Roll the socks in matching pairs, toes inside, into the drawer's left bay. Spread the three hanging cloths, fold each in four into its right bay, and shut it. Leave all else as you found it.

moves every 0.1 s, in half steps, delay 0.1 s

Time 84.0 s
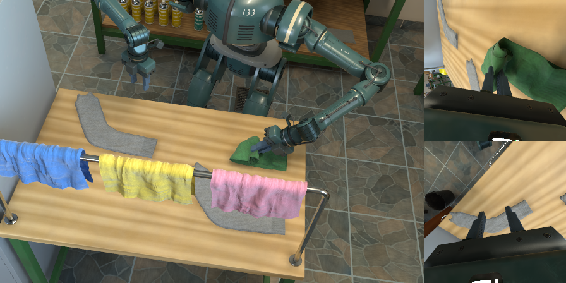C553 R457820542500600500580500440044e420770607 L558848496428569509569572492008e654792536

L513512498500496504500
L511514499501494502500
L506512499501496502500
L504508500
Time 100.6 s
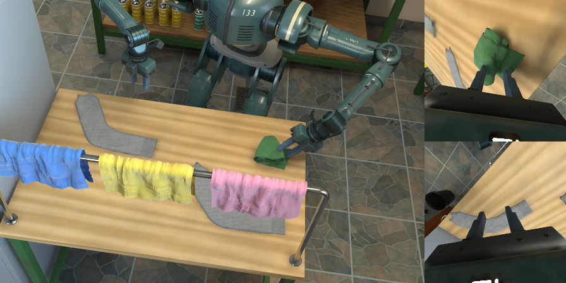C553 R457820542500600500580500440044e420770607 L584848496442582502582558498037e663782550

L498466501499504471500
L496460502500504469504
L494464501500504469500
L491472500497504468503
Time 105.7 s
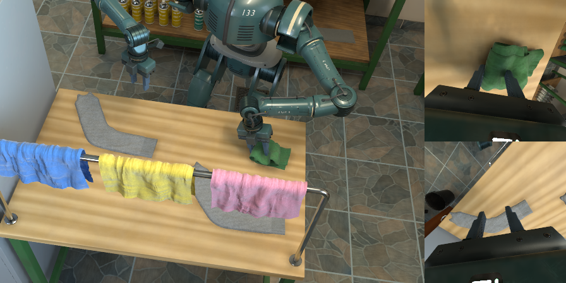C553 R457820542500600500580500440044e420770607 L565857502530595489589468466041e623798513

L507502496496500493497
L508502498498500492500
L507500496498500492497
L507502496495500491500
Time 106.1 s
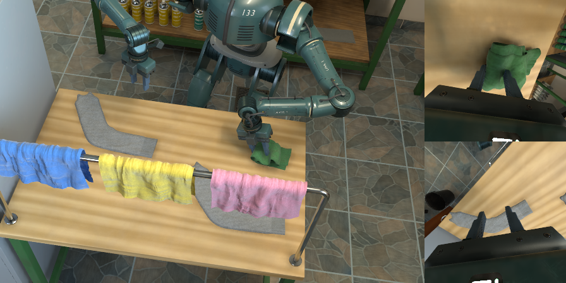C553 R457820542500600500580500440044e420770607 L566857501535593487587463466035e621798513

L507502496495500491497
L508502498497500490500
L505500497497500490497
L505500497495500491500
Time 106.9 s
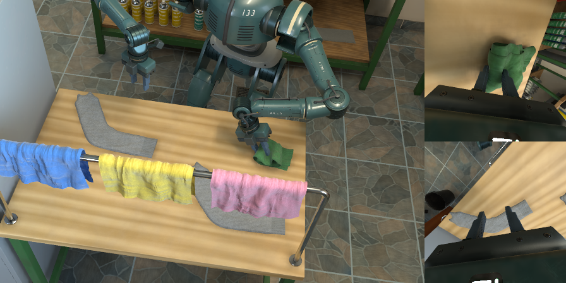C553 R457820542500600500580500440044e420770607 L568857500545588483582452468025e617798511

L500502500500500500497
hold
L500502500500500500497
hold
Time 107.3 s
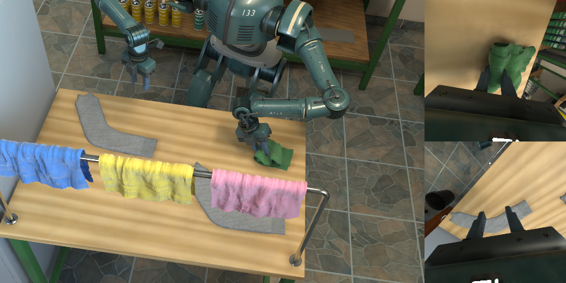C553 R457820542500600500580500440044e420770607 L568857500545588482582452469021e617798511

L500502500500500500497
L500500500502500504500
L500496500504498507497e510488502
L504490500506498512500e522474504
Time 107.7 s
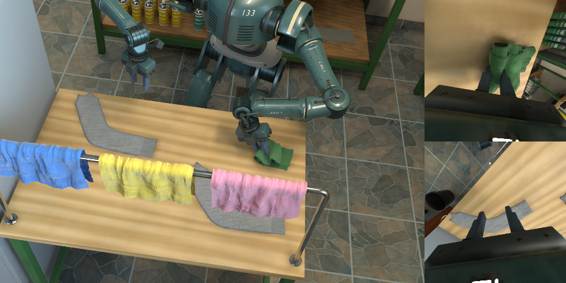C553 R457820542500600500580500440044e420770607 L568857500544588483582453468018e618798511

L506484499508496521497e539472511
L507480501509496527500e550480519
L507478501510496529497e555484524
L508480498510496529500
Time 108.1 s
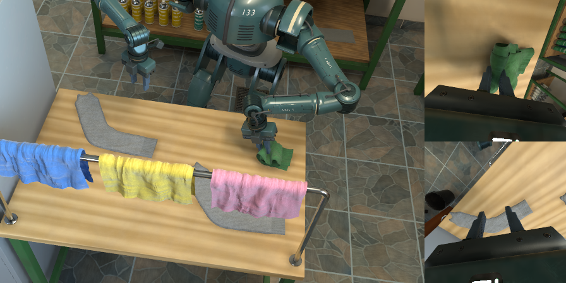C553 R457820541500600500580500440044e420770607 L569853500530595489589468468015e625793514

L508484498510494529497
L511486499510494529500
L513488498510494529497
L513490498508494529500
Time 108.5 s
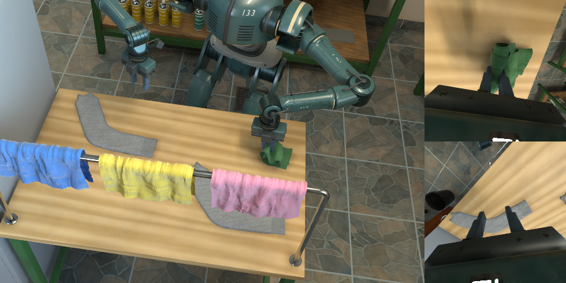C553 R457820542500600500580500440044e420770607 L571850500510599497595489470014e637791520

L513492500508492529497
L516492501508492529500
L517492498507494528497
L517492498507494528500
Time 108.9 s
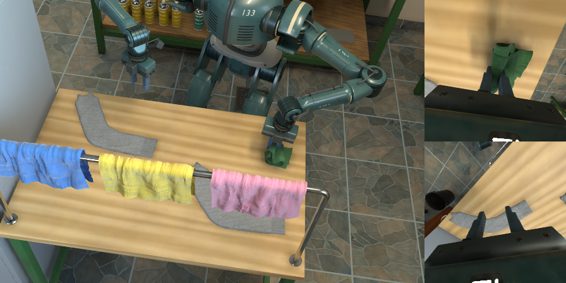C553 R457820542500600500580500440044e420770607 L574848500489599502596512475014e647789529

L517492498508492529500
L519494497508492529500
L521496496508492529500
L521496496508492529497
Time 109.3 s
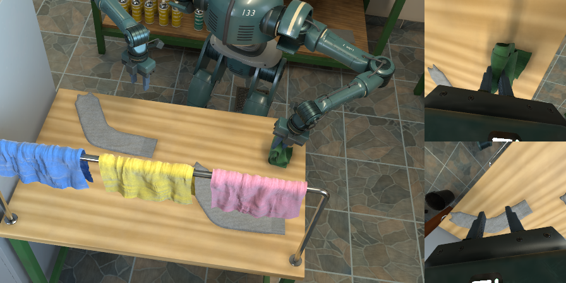C553 R457820542500600500580500440044e420770607 L578847499468595506593533481014e655787538

L521498498506492529500
L521500498504490529500
L524502499504490529500
L526504498506490529500
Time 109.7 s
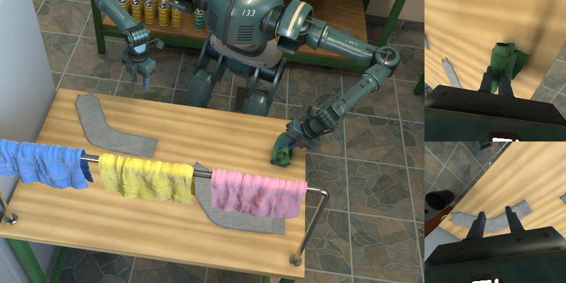C553 R457820542500600500580500440044e420770607 L583846499448585507585552488013e661784547

L526504498505490527497
L521504498502492521500
L514504497501494515500
L508502498502496508500
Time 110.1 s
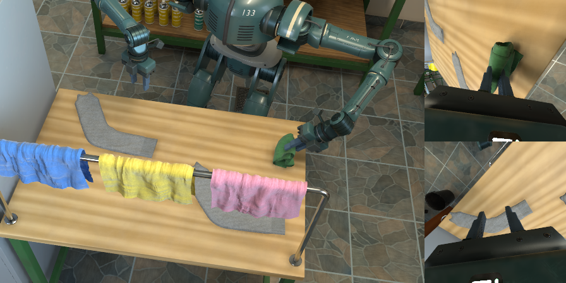C553 R457820542500600500580500440044e420770607 L588847498434575505575566494013e664781553

hold
hold
hold
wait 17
L503502501499500503500
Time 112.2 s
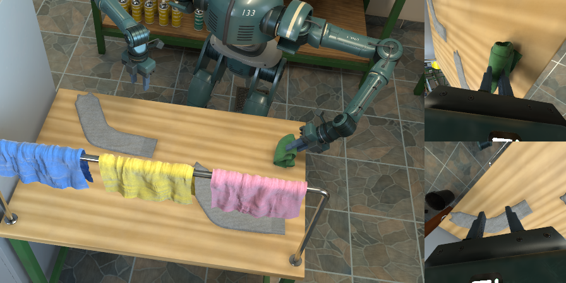C553 R457820542500600500580500440044e420770607 L588847498432573505573568496013e664781554

L504504500500500504500
L507510501501500506500
L509512500500498509500
L511512499500498509500
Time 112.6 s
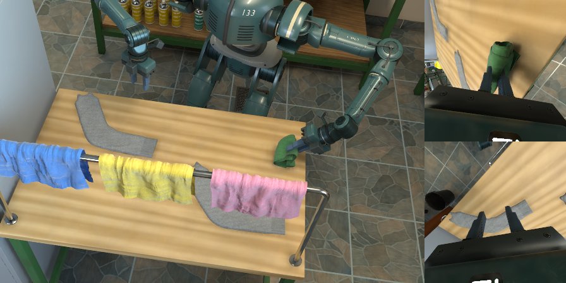C553 R457820542500600500580500440044e420770607 L589849498430571505571570495013e665781554

L511512499500498509500
L507510501501500506500
L505508502500500504500
hold
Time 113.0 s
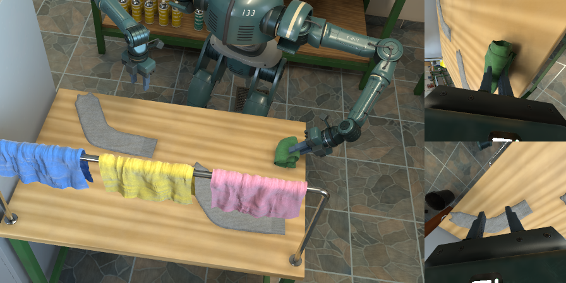C553 R457820542500600500580500440044e420770607 L591851498426567504567574496013e665781555

hold
hold
hold
L497498499501500497500
L497498499500500496500
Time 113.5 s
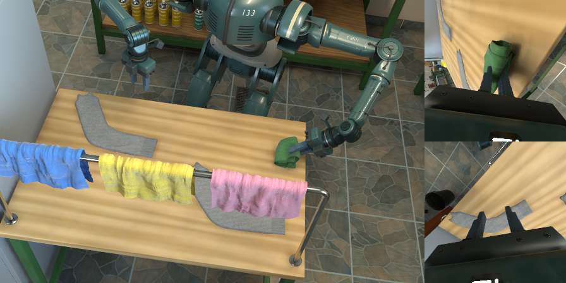C553 R457820542500600500580500440044e420770607 L592851498426567504567574496013e665781555

L497498499500500496504
L499496498501500493500
L497496499501500493510
L497496499499500494500
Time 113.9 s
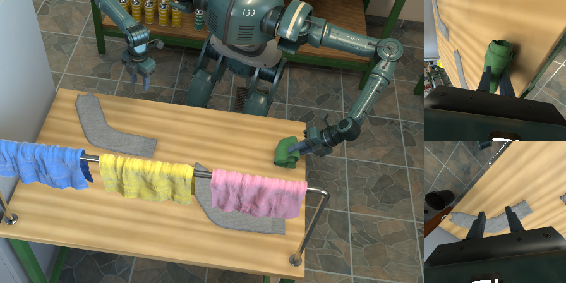C553 R457820542500600500580500440044e420770607 L591850498429570504570571496022e665781555

L500496500499498494507
L502496499500498491500
L502496499500500491500
L508496498500500491500
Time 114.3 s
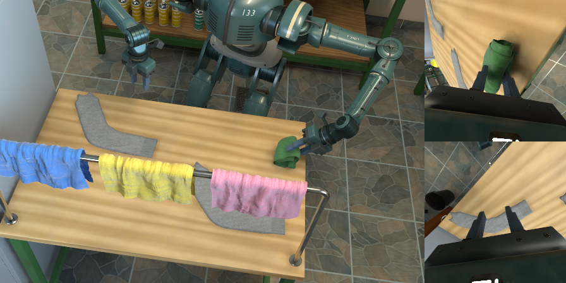C553 R457820542500600500580500440044e420770607 L591849498433574503574567497032e665781555

L515496499500500491504
L524496499499500489500
L529496499499500489500
L526496498499500489500
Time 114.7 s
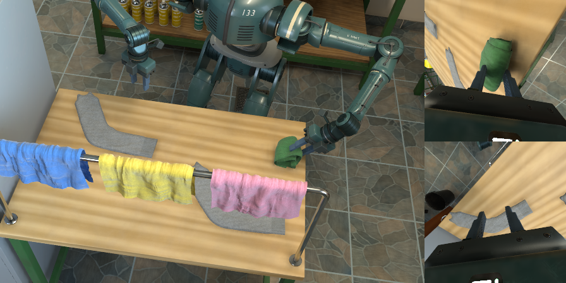C553 R457820542500600500580500440044e420770607 L595849498438579503579562496036e665780556

L519494497499500489504
L511488499500502482500
L504480500498502474500
L498468496498502470500
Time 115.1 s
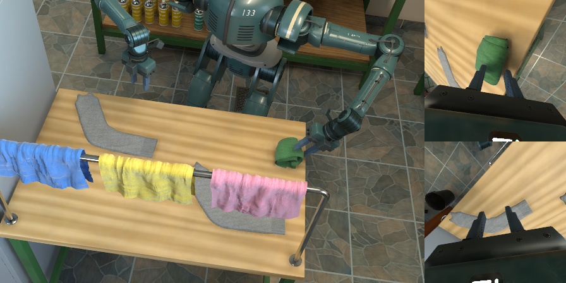C553 R457820542500600500580500440044e420770607 L598847497447585503585553496040e665779557

L496462496498502470503
L495458494498502470500
L494460492498502470500
L492464488493508472500
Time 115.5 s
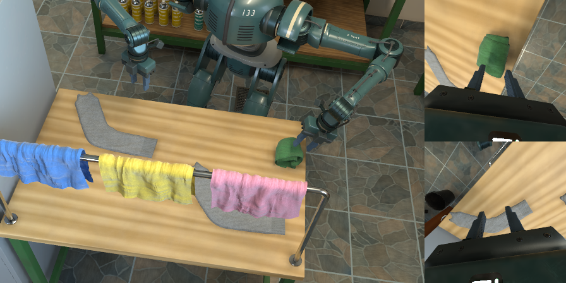C553 R457820542500600500580500440044e420770607 L598838496467594502594533494043e664780553

L488468481487514475500
L485472474485516479500
L480474465483518480500
L479476459484518481500
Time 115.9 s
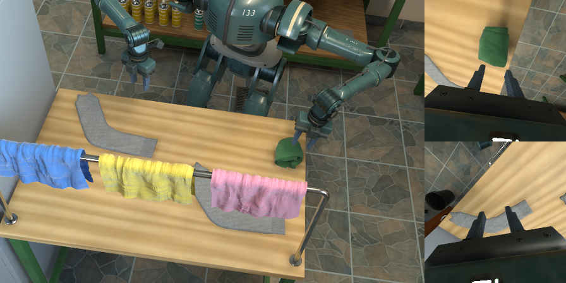C553 R457820542500600500580500440044e420770607 L595832492484599496597515483043e660783545

L478478457486516482500
L483486466489512488500
L488492477493508490500
L497496490496504496500
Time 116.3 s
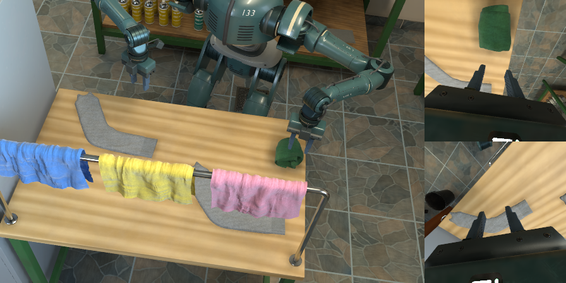C553 R457820541500600500580500440044e420770607 L591828484495599488596502472043e654786535

L498498496
L500500500500500500500
hold
hold
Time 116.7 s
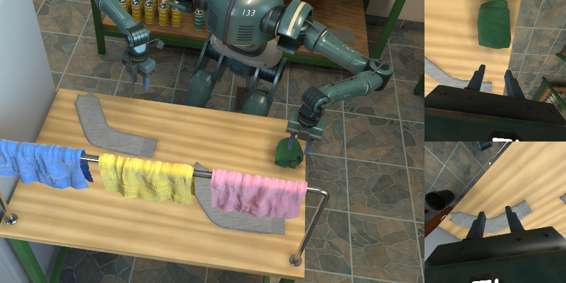C553 R457820542500600500580500440044e420770607 L591827483496599487596500471043e652787534

B502496506
B506490517
B512482530
B516476540
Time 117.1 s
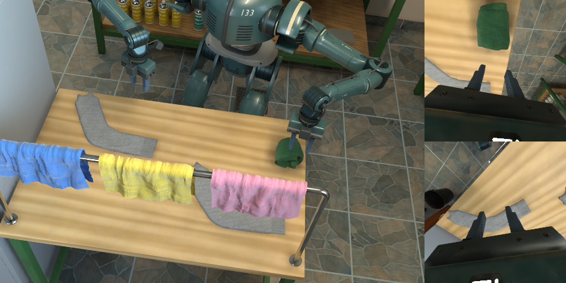C553 R457820539500600500582500443044e418770604 L592827485496599487597500474043e652787536

B519471549
B521468553
B522467556
B522467555
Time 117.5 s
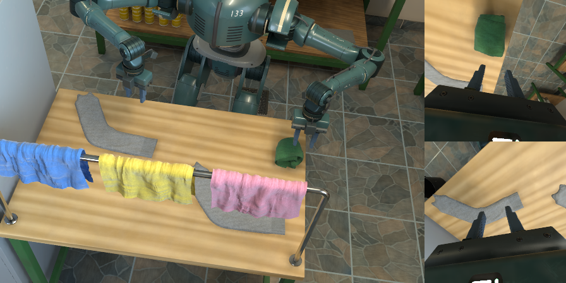C553 R455820524500600500589500455044e408770585 L596827491498599486599500489043e649787549

B520470551
B517474544
B513480535
B509486523
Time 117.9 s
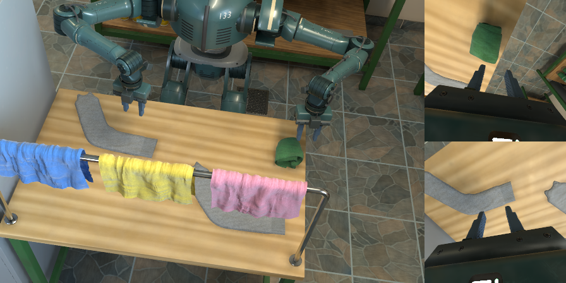C553 R455820510500600500595500468044e400770562 L600828497500599486600500503043e643787563

B504494511
hold
hold
hold
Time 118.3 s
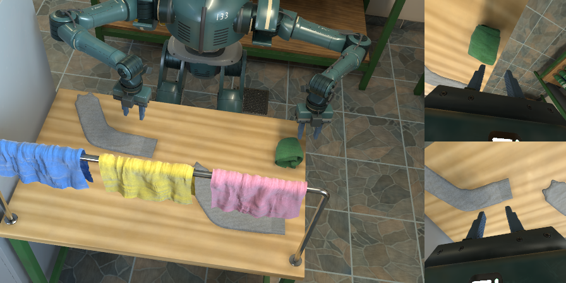C553 R456820507500600500596500471044e398770555 L601828498501599486600500506043e641787567

hold
R502508500
R504518500500498500500
R506532499
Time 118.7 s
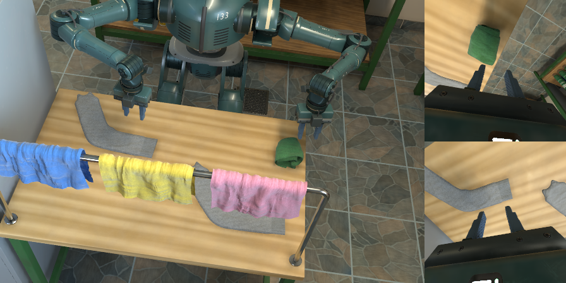C553 R456821507500600500596500471044e398771555 L601828498501599486600500506043e642787567

R510544497500496500500
R512554497500496500500
R512556499500496500500
R512556499500496500500
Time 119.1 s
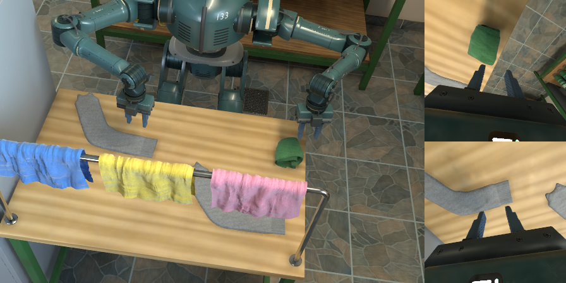C553 R458831507500600500597500474044e399774554 L601828498501599486600500506043e641787567

R512556497500496500500
R512558497500496500500
R512556497498494500500
R512554497
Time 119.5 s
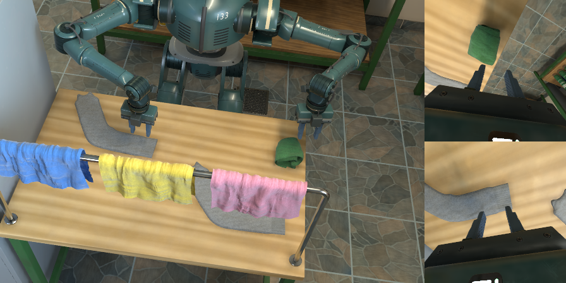C553 R460843506500600500597500477044e401780551 L601828498501599486600500506043e641787567

R512554497500496500500
R512554497500496500500e513520488
R510550497500496500500e511518491
R508538499e505514495
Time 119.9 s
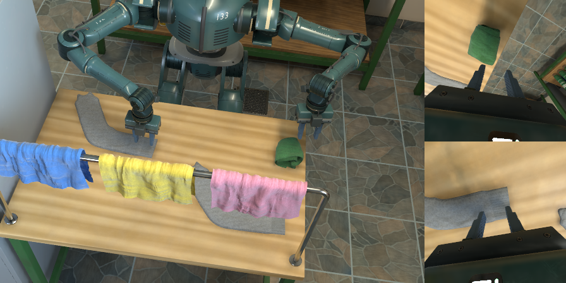C553 R463854505500600500598500480044e403785549 L601828498501599486600500506043e641787567

R506524499500498500500e505508495
R502512500
hold
hold
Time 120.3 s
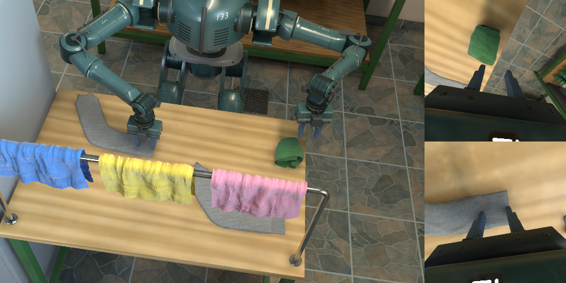C553 R464859505500600500598501482044e404787548 L601828498501599486600500506043e641787567

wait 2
R500502500
hold
R500504500
R500504500
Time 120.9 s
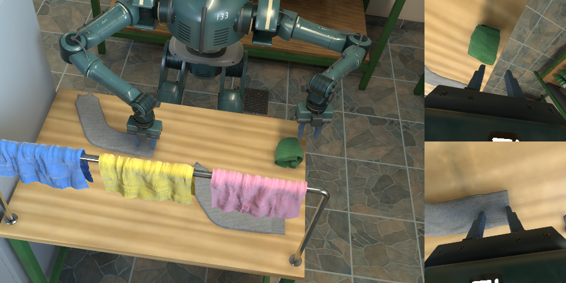C553 R464859505500600500598500481044e404787548 L601828498501599486600500506043e641787567

R500504500
R500504500
hold
R500504500
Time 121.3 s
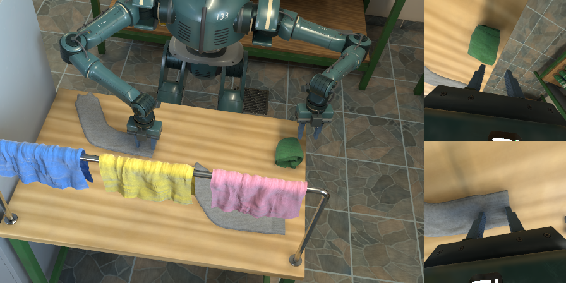C553 R464860505500600500598500481044e404787548 L601828498501599486600500506043e641787567

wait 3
R504502502500498500500
R512502503500496500500
R523502503500494500500
R531502504500492500500
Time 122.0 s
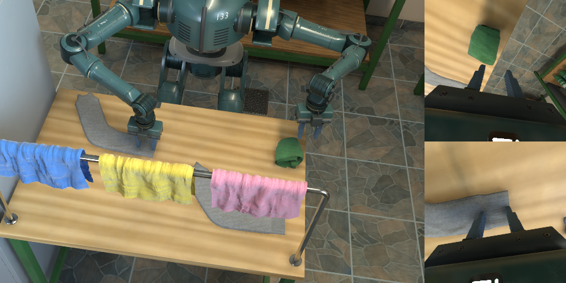C553 R465860505500600500598500483043e405787548 L601828498501599486600500506043e641787567

R537502508500490500500
R537502508500490500500
R539502507500490500500
R539502505500490500500
